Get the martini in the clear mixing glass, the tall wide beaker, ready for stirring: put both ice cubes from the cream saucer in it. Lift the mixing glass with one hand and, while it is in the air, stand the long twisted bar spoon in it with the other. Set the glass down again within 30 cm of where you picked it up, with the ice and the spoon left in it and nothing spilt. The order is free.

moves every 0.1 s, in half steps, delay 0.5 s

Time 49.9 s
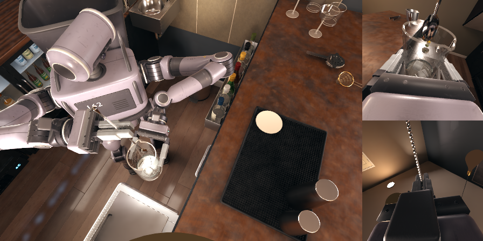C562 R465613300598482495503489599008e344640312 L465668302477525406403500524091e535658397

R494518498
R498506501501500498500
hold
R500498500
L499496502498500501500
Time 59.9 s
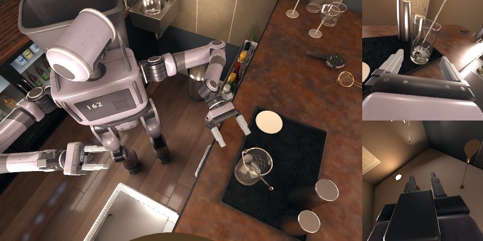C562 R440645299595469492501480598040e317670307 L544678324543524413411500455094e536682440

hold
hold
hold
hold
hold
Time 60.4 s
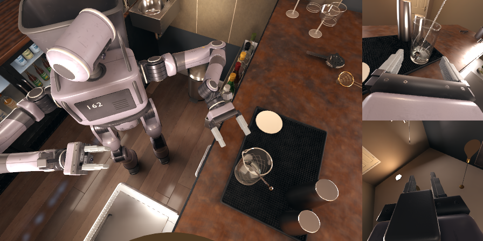C562 R440645299595469492501480598040e317670307 L544678324543524413411500455094e536682440

hold
hold
hold
hold
hold
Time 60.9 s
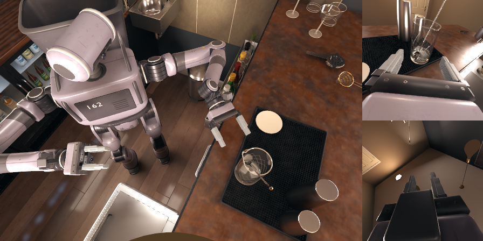C562 R440645299595469492501480598040e317670307 L544678324543524413410500455094e536682440

hold
hold
hold
hold
hold
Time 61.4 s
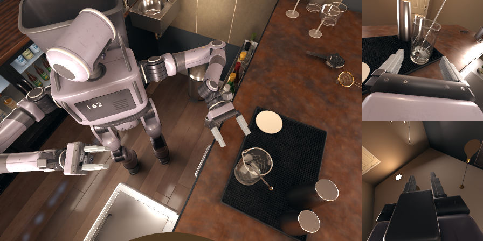C562 R440645299595469492501480598040e317670307 L544678324543524413410500455094e536682440

done
